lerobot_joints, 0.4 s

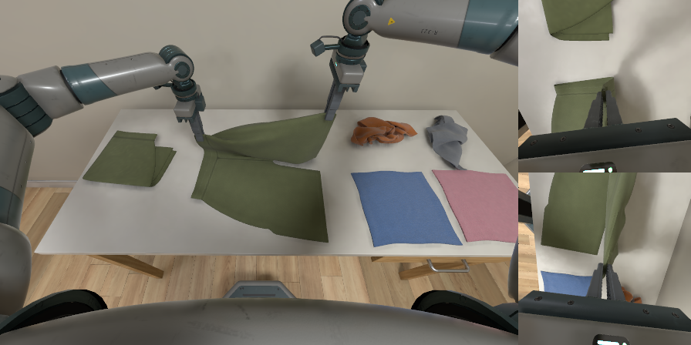R joints 102 38 -100 97 -81 86 -31, 633 -214 1073, 0 0 -100, 100 -3 0, 9. L joints 84 37 -91 91 85 -85 -39, 656 213 955, -1 0 -100, 100 -6 -1, 9. Torso joints 771. Base. Head 0 55. Camera 129 0 1485, 57 0 -82, 0 -100 0
{"right_j1.pos": 102.0, "right_j2.pos": 38.3, "right_j3.pos": -100.5, "right_j4.pos": 97.0, "right_j5.pos": -81.1, "right_j6.pos": 85.9, "right_j7.pos": -30.7, "right_grip.pos": 7, "left_j1.pos": 83.8, "left_j2.pos": 36.6, "left_j3.pos": -90.8, "left_j4.pos": 91.0, "left_j5.pos": 85.1, "left_j6.pos": -85.4, "left_j7.pos": -38.6, "left_grip.pos": 7, "t1.pos": 770.8, "forward.pos": 0.0, "left.pos": 0.0, "turn_left.pos": 0.0, "pan.pos": 0.1, "tilt.pos": 55.0}

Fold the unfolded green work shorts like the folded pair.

{"right_j1.pos": 101.0, "right_j2.pos": 35.4, "right_j3.pos": -100.1, "right_j4.pos": 89.1, "right_j5.pos": -81.3, "right_j6.pos": 86.4, "right_j7.pos": -35.6, "right_grip.pos": 4, "left_j1.pos": 83.8, "left_j2.pos": 33.5, "left_j3.pos": -90.2, "left_j4.pos": 82.7, "left_j5.pos": 85.3, "left_j6.pos": -85.6, "left_j7.pos": -43.7, "left_grip.pos": 5, "t1.pos": 770.8, "forward.pos": -28.8, "left.pos": 0.0, "turn_left.pos": 0.0, "pan.pos": 0.1, "tilt.pos": 55.0}
